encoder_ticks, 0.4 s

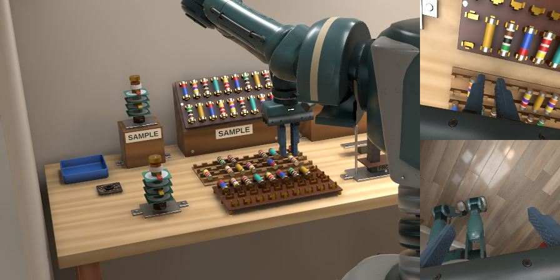R joints -6 118 27 128 124 -87 46, 306 -295 289, 0 0 -100, 0 -100 0, 110. L joints -39 116 7 101 107 -53 61, 391 455 60, 0 0 -100, -71 71 0, 17. Torso joints 374. Base. Camera -1017 -179 648, 81 48 -34, 49 -87 -7
1977,3393,2358,3506,3458,1057,2568,110,1599,3368,2130,3200,3260,1442,2747,17,374,0,0,2048

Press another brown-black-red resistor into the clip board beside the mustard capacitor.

1977,3393,2358,3507,3458,1057,2568,110,1418,3386,2260,2914,3398,1393,2504,17,374,0,0,2048
